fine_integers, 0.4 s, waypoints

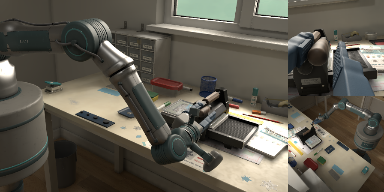R 7 -761 148, 82 -56 7, -50 -78 -38, 37. Base. Camera -865 -586 558, 93 5 -38, 7 -100 4
722,-76149,14815,17975,-9763,21810,3666,0,0,0

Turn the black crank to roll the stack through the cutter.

164,-76419,18814,19035,-3257,16009,3366,-8,-1,-1
